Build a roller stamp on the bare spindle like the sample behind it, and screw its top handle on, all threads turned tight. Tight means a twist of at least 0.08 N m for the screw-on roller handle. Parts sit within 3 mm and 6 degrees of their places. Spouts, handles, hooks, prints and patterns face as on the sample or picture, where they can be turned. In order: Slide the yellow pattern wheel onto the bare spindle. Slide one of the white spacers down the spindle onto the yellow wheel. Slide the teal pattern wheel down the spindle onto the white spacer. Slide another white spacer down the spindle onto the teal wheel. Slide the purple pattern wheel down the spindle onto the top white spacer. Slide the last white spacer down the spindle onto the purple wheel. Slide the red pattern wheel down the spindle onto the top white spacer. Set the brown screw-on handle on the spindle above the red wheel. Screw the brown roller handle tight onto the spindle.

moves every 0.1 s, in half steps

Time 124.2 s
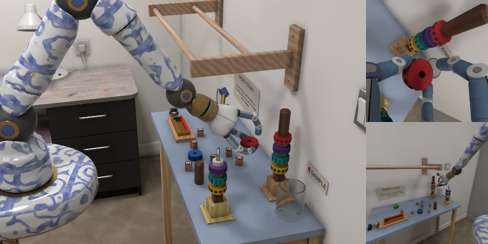C527 R546641506575563518547468417045t500466647i520512644m471518647e445542489

R464432433496506502500
R447438446496506500500
R428452463494506496500
R421474477492508495500
R429494489494506496500
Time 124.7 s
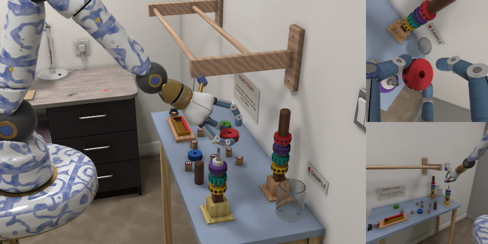C527 R529628495578562510541462417045t500466647i520512644m471518647e424532485

R448510495496504496500
R472520498
R490520501498502500500
hold
hold
